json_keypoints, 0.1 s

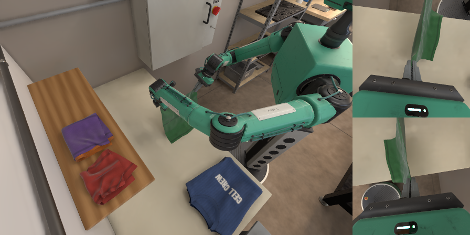R 544 -28 1032, 36 20 -91, 76 -63 16, 2. L 707 161 1034, -2 -28 -96, -75 64 -17, 2. Base. Camera 553 746 1776, 7 -58 -81, -98 -20 5
{"right": {"points": [500.3, -52.3, 1141.4, 535.4, -21.5, 1030.3, 552.1, -35.3, 1033.9]}, "left": {"points": [709.4, 194.4, 1149.3, 698.5, 168.1, 1032.2, 715.1, 154.1, 1035.9]}, "base": [0.0, 0.0, 0.000]}

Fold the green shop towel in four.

{"right": {"points": [514.7, -63.6, 1126.2, 552.4, -35.6, 1015.3, 567.6, -48.4, 1019.1]}, "left": {"points": [723.8, 181.9, 1134.0, 715.7, 153.4, 1017.3, 730.7, 140.7, 1021.1]}}
